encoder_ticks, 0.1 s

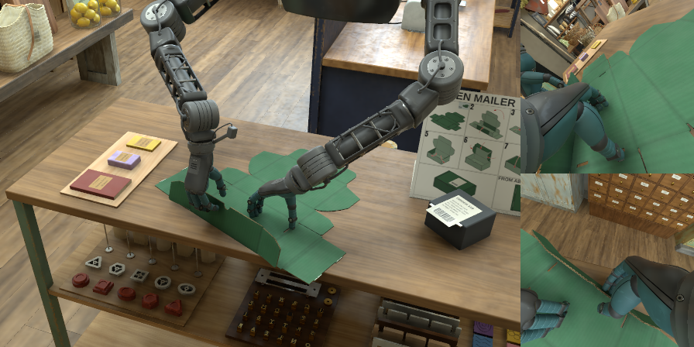R joints 55 38 -80 81 58 -61 67, 554 -158 909, -36 28 -89, 88 -22 -43, 26, tips 15 25 125, 21 66 126, 4 67 125, -12 68 121. L joints 57 16 -92 61 106 -45 -79, 508 -23 856, 9 -4 -99, 25 97 -1, 86, tips 15 6 124, 22 -96 125, 4 -95 125, -12 -96 122. Torso joints 509. Base. Camera 1600 309 1776, -78 -26 -57, -33 94 1
2674,2476,1143,2975,2703,1351,2808,26,15,25,125,21,66,126,4,67,125,-12,68,121,2694,2228,1003,2737,3249,1540,1144,86,15,6,124,22,-96,125,4,-95,125,-12,-96,122,509,0,0,2048

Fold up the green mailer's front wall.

2678,2467,1148,2947,2714,1355,2785,26,15,26,124,21,66,126,4,68,126,-12,68,121,2684,2223,1000,2724,3247,1547,1135,82,15,1,124,21,-95,125,4,-95,125,-13,-97,122,508,0,0,2048
